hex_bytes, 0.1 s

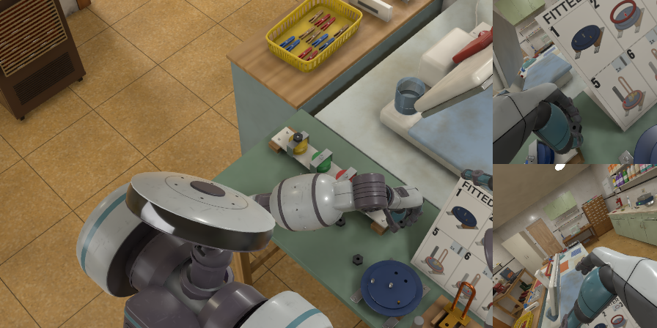R 429 1161 799, -27 47 84, 96 2 29, 119, tips 21 -14 152, 30 130 154, 6 130 155. L 315 1686 990, 0 100 0, -83 0 -55, 20, tips 21 -35 153, 34 -75 155, 9 -77 154. Camera 2547, -5 81 58, 100 6 0

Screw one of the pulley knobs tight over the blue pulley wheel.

8008007FF8008008000008008008008008008008008008007418327957EE8088F0F488007E68008068177FC7F98177FA
